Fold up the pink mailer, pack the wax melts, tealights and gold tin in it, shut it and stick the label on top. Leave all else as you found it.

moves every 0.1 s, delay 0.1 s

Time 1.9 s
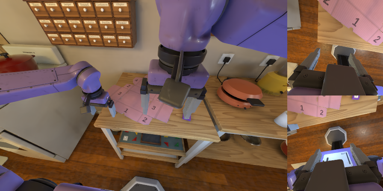C544 R515551287500600500599500486094e590517257 L451598319500600500599500487094e385536268

hold
R500498500 L500498500
R500493500e500494500 L500493500e500494500
R500487500e500486500 L500486500e500486500
R500479500e500478500 L500479500e500478500
R500473499e500474499 L500473499e500474500
R500467499e498472498 L500468499e501472499
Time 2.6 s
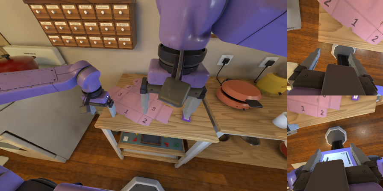C544 R515551287500600500599500486094e590515257 L451597319500600500599500487094e385534268

R500469500e499473499 L500469500e501473499
R500472500e499474500 L500472500e501474500
R500475500e500475500 L500475500e500475500
R500476500e501475500 L500476500e500475500
R500476500e501475500 L500476500e500475500
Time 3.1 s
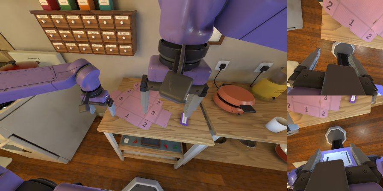C544 R515549287500600500599500486094e590516256 L451596319500600500599500487094e385535268

R500476500e501475500 L500476500e500475501
R500474500e500475500 L500474500e500474500
R501475500e500475500 L500475500e500475500
R500475500e500475500 L500475500e500475500
R500476500e501475500 L500476500e500475501
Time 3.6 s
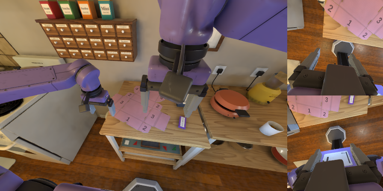C544 R515550287500600500599500486094e590515256 L451596319500600500599500487094e385534268

R500475500e500474500 L501475500e500474500
R500476500e501475501 L500476500e500475501
R500480500e502476502 L500481499e499476501
R500487500e502484502 L500488500e499484501
hold
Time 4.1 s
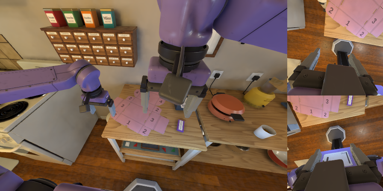C544 R515551287500600500599500486094e590516257 L451597319500600500599500487094e385535268

hold
hold
L500498500
hold
hold
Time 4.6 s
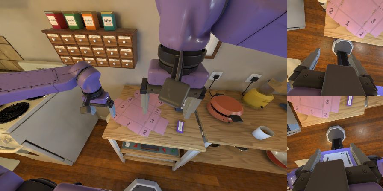C544 R515551287500600500599500486094e590517257 L451598319500600500599500487094e385536268

B500500502
B500500507
R500500500 B500500516
B500500525
L499500499 B500500535
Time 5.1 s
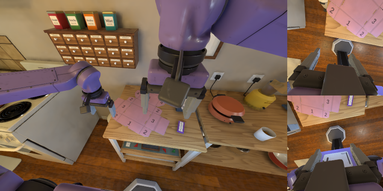C544 R515551287500600500599500486094e590517257 L451597319500600500599500487094e385536268

B500500543
L499500499 B500500552
B500500559
B500500566
B500500571
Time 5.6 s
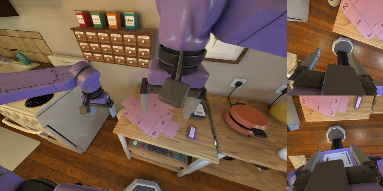C544 R515551287500600500599500486094e590517257 L451598319500600500599500487094e385536268

R499500500 L499500500 B500500577
B500500581
B500500585
L499499499 B500500588
B500500590
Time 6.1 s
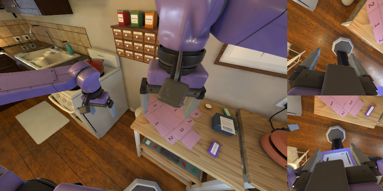C544 R515551287500600500599500486094e590517257 L451598319500600500599500487094e385536268

B500500590
B500500590
B500500589
B500500586
B500500582
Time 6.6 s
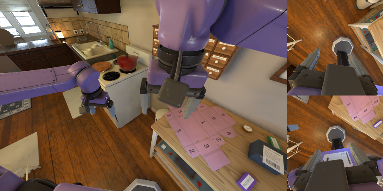C544 R515551287500600500599500486094e589517260 L451598319500600500599500487094e383536264

B500500578
L501500500 B500500574
B500500568
B500500561
B500500553
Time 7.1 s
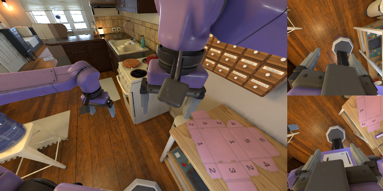C544 R515551287500600500599500486094e590517257 L451598319500600500599500487094e385536268

B500500545
B500500537
L501500500 B500500528
R501500499 B500500519
L502500500 B500500510
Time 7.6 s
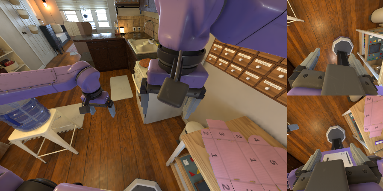C544 R515551287500600500599500486094e590517257 L451598319500600500599500487094e385536268

B505500503
B516500499
B532500499
R501501506 L501501505 B546500499
B557500499
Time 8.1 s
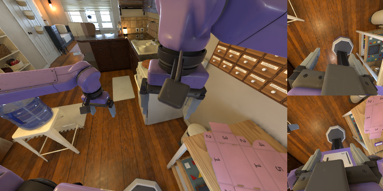C543 R515551287500600501599500486094e591517262 L452597320500600501599500487094e386536273

B563500499
B566500499
B563500500
B557500500
B547500500
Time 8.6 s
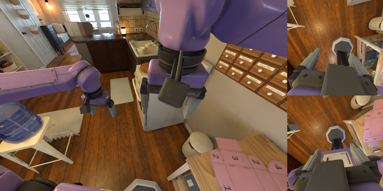C544 R515551287500600500599500486094e591517259 L451598319500600500599500487094e386536270

R500499497 B534500499
B519500499
B506500498
B500500493
B498500486
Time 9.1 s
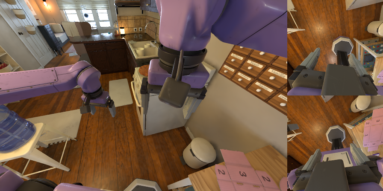C544 R515551287500600500599500486094e590516255 L451598319500600499599500487094e385536267

B499500477
B500500469
B501500461
L501500501 B501500454
B500500448
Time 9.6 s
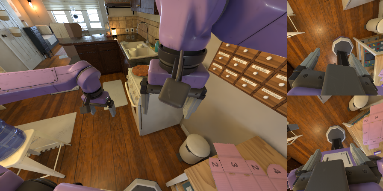C544 R515551287500600500599500486094e591517255 L452598319500600500599500487094e386536270

R501500498 L501499499 B500500442
R501500499 B500500436
B500500430
B500500425
L501500500 B500500420
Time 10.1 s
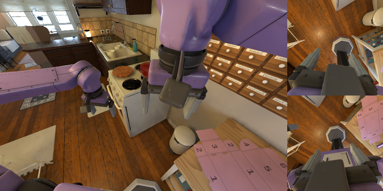C544 R515551287500600500599500486094e592517254 L452597320500600500599500487094e387536271

B500500417
L501500499 B500500414
B500500412
B500500409
R501500500 B500500408
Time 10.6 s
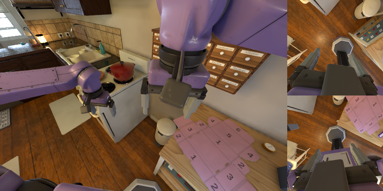C544 R515551287500600500599500486094e591517257 L452598320500600500599500487094e386535269

B500500407
B500500408
B500500409
B500500411
B500500413
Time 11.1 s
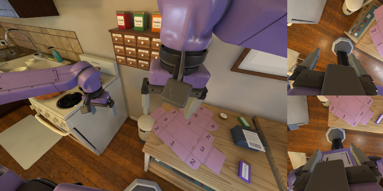C544 R515551287500600500599500486094e592517254 L452598319500600500599500487094e387535272

B500500416
B500500419
B500500423
B500500428
B500500434
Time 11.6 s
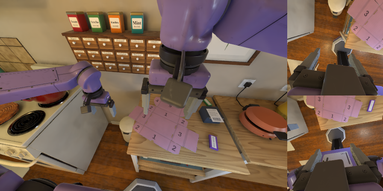C544 R515551287500600500599500486094e592517254 L452598319500600500599500487094e387535271

B500500440
B500500446
R499500500 B500500453
B500500460
L499500499 B500500467
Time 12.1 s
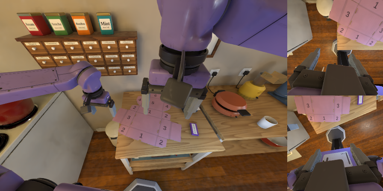C544 R515551287500600500599500486094e591517256 L452598320500600500599500487094e386535270

B500500475
B500500483
R498500499 L499500500 B500500491
hold
R499500500 L499500500
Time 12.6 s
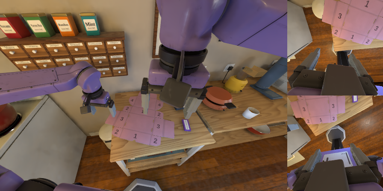C544 R515551287500600500599500486094e590517257 L452598319500600500599500487094e385536268

hold
hold
hold
hold
R500501502501500500500
R499502507502501501500
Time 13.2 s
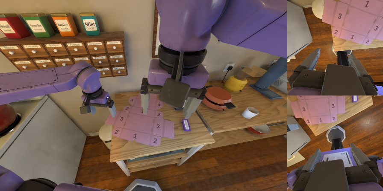C544 R515551287500600500599500486094e590517257 L451598319500600500599500487094e385536268

R499504515505502501500
R498506524508503502500
R498509533511504503500
R496511542513505504500
R496512550516506505500
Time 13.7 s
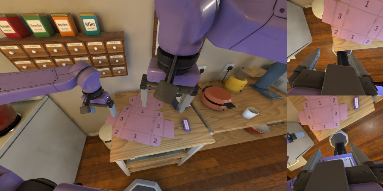C544 R514554298497599513598505482094e591518259 L451598319500600500599500487094e385536268

R494512557518506507500
R493512562521506508500
R492512567523506510500
R490511570525506512500
R487510571525504514500
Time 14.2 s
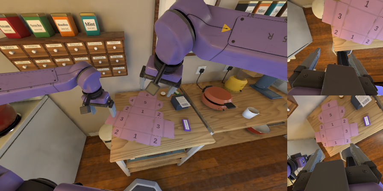C544 R511560326488590543594524477094e592523266 L451598319500600500599500487094e385536268

R484508569526502516500
R480507565526499517500
R476506559526496519500e506523518
R472506551524492520500e505524518
R467506541523488521500e505525517
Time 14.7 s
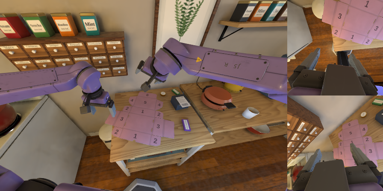C544 R503563352470566569586550490094e593531273 L451598319500600500599500487094e385536268

R463505529521483521500e505527517
R458504517520478521500e503526516
R455502504519474519500e501526516
R453501492518470515500e497523515
R453501480518466510500e494521515
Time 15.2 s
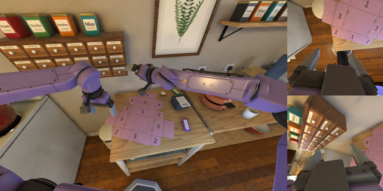C544 R486565362434529569564570531094e594542280 L451598319500600500599500487094e385536268

R455505471518463504500
R459513464517461496500e487515513
R466525461516461488500e483511512
R476539462515462480500e481508511
R488553465513465473500e480507511
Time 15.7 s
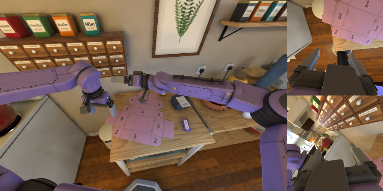C544 R467570348406519528534556576094e590549286 L451597319500600500599500487094e385536268

R501564472511469468500e480507510
R515570480508474464500e480506509
R527572488506479461500e481507508
R536569495505484460500e482508508
R542564500505488460500e483508507
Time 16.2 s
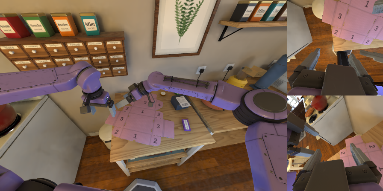C544 R473602338426567494519529594094e580553292 L451598319500600500599500487094e385536268

R545556504504491462500e484507506
R546548506504494464500e486508505
R545539508504496467500e487508505
R542532509504497470500e488508504
R538523509505498474500e490507504
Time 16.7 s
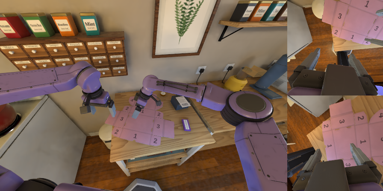C544 R493623341471596494521513597094e574557294 L451598319500600500599500487094e385536268

R532518508504499478500e492507503
R526512507504500482500e494505502
R520508506503500486500e495504501
R515506505503500490500e497504501
R509503503
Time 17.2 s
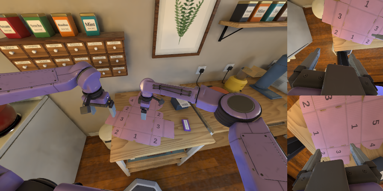C544 R504629344498600499522501597094e572560295 L451598319500600500599500487094e385536268

hold
hold
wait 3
L500502503501499500500
L501504507502497500500
L502507512504495499500
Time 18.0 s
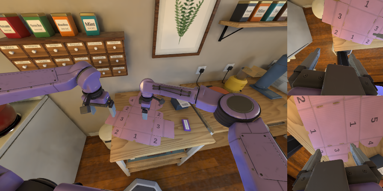C544 R505629345500600500522500598094e572560295 L452598320500600500599500487094e385536269

L503510517506493498500
L503513522508491497500
L504516527509488496500e503501507
L505518531511487495500e504501508
L507520534512485494500e505501510
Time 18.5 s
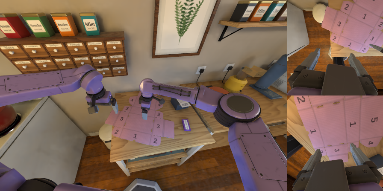C544 R505629345500600500522500598094e572560295 L453603329503599510600497500094e387537272

L509522537513484492500e504505512
L511524539513483489500e504506514
L513526539513483486500e504508514
L517527538513483483500e504509515
L520528536512483481500e505510516
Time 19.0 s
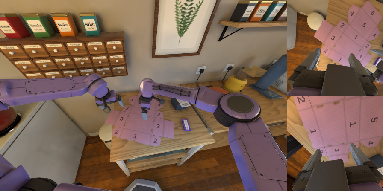C544 R505629345499600500522500598094e572560295 L457613344511595528596483521094e388538277

L523527533511484477500e506511517
L526526530510487475500e505511516
L530523525509491472500e506511516
L532519519507496472500e506511515
L534512512506502472500e507509514
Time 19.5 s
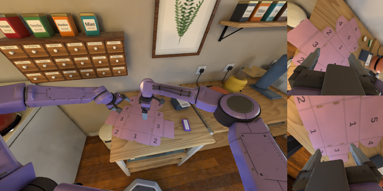C544 R505629345499600500522500598094e572560295 L468626359535580548575445536094e392543286

L535506503506510474500e507506512
L535499494506517476500e508503510
L533494483506524479500e508501508
L531488471505531482500e506499505
L528486456503537486500e505498503
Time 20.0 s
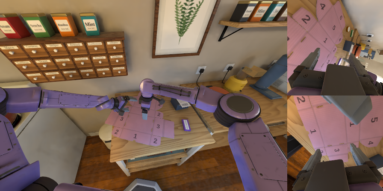C544 R505629345499600500522500598094e572560295 L483627358570557542556419517094e395545290

L522486439499542490500e501499500
L512490427494544496500e496501497
L499494424490542503500e492504495
L486501430490537511500e489506493
R500500500500500499500 L475506441491531517500e487508492
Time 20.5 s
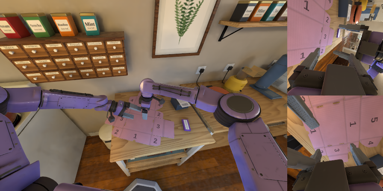C544 R505629345499600500522500598094e572560295 L489622331586550489549414490094e393545288

L467511455494525522500e486509491
L461513469498520526500e486510491
L457515483502514529500e487510491
L454515496506509530500e488509491
L453514506509504530500e489508491
